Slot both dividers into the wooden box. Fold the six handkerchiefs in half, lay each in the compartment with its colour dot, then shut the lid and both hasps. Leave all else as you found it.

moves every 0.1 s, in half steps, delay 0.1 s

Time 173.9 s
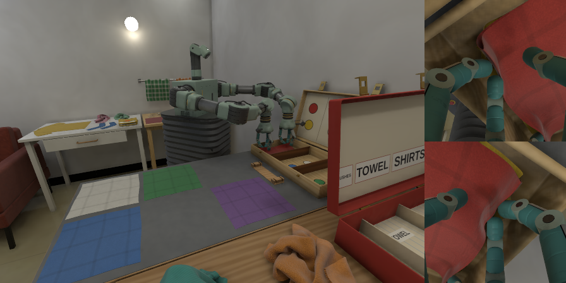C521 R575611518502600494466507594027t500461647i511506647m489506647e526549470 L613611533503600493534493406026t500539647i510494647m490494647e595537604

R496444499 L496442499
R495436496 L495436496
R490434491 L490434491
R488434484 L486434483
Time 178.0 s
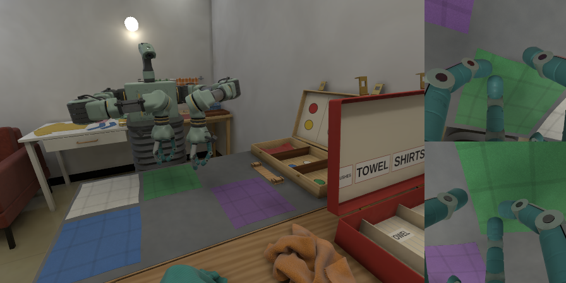C521 R442589436498600494534507594027t500461647i511506647m489506647e378534431 L481589422498600493466493406026t500539647i510494647m490494647e520524489

B503446501
B502456500
B501469500
B501484500
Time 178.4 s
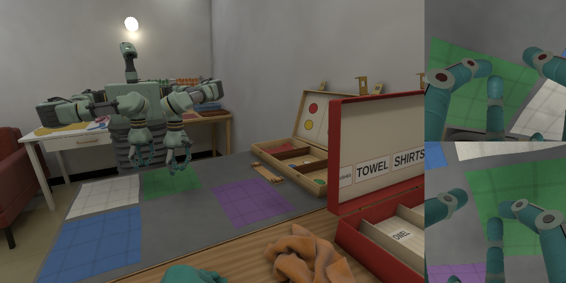C521 R423589428498600494534506594027t500461647i511506647m489506647e358534422 L461589414498600493466493406026t500539647i510494647m490494647e500524481

hold
hold
hold
hold
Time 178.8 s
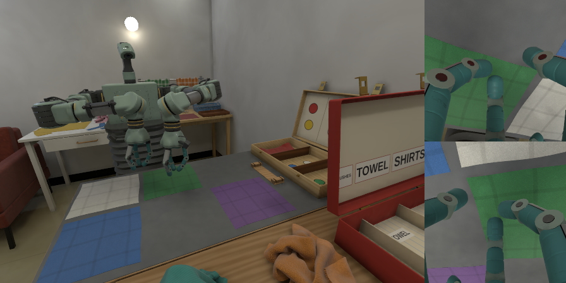C521 R423589428497600493534507594027t500461647i511506647m489506647e355534421 L461590414497600493466493406026t500539647i510494647m490494647e496524479

hold
hold
hold
hold
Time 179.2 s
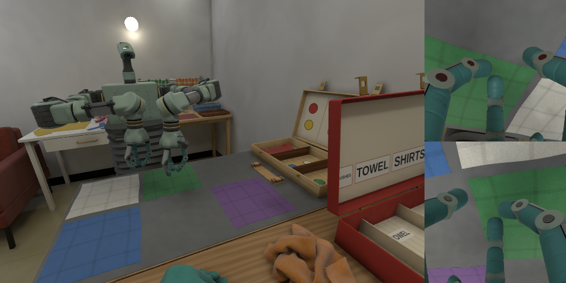C521 R422589427498600494534507594027t500461647i511506647m489506647e354534421 L460589413498600493466493406026t500539647i510494647m490494647e496524479

R491500501500498500500 L494500506500498500500
R480502502500494500500 L483502509500494500500
R462506501502490501500 L466506517502490501500
R447510503502484501500 L452510521502484501500
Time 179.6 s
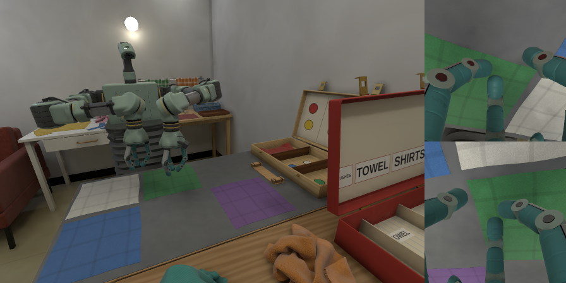C521 R421590427498600494532507594027t500461647i511506647m489506647e353534420 L459590414498600493468493406026t500539647i510494647m490494647e496524479

R433514500502480499500 L439514527502480499500
R424518502502478499500 L432516531502478499500
R422518501504476499500 L429518535504476499500
R422520501504476501500 L427520534504476501500
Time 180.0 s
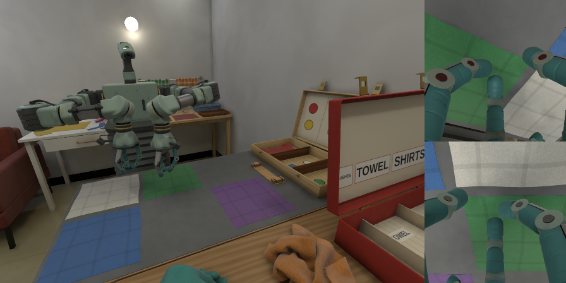C521 R408593427499600495520505598027t500461647i511506647m489506647e339536419 L447593419499600495481495402026t500539647i510494647m490494647e493526476

R425518500504476501500 L427520534504476501500
R425520500502476501500 L427520532502476501500
R427520500502476501500 L429520535502476501500
R427520500504476501500 L429520535502476501500
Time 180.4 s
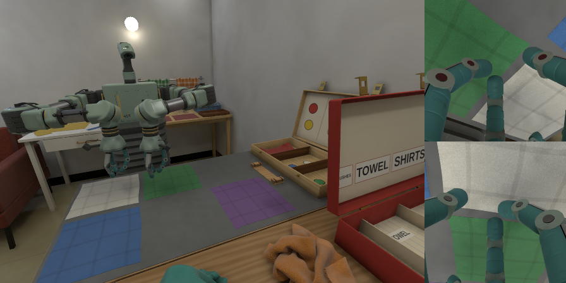C521 R395597427499600497505504600027t500461647i511506647m489506647e326538419 L435597425499600496495496400026t500539647i510494647m490494647e489530473

R429520501504476501500 L429520535504476501500
R431520500504476501500 L429522533504476499500
R431522500502476501500 L429522533504476499500
R431522500502478501500 L427522534504478501500
